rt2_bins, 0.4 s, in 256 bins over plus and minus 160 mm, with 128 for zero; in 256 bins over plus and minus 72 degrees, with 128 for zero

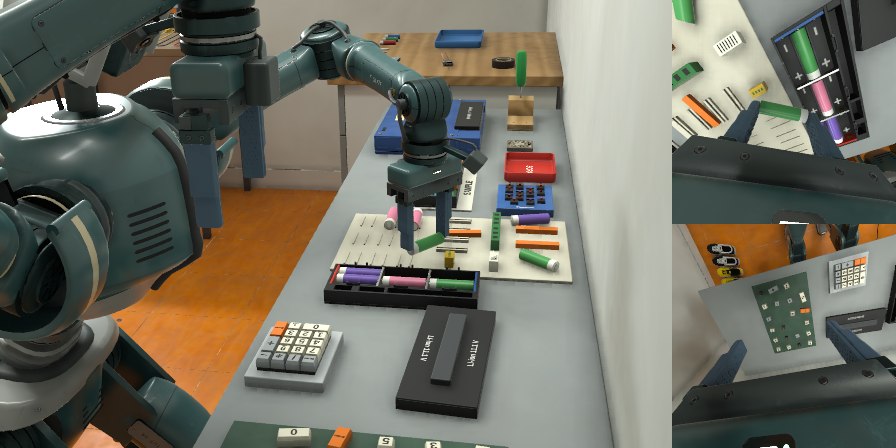R 319 -264 327, 0 0 -100, 0 100 0, 110. L 429 235 67, 0 0 -100, -63 -77 0, 64. Base. Camera 564 -907 577, -21 89 -39, 98 22 -4

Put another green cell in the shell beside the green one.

0 128 128 128 128 128 128 0 153 108 127 128 129 66 130 128 128 128
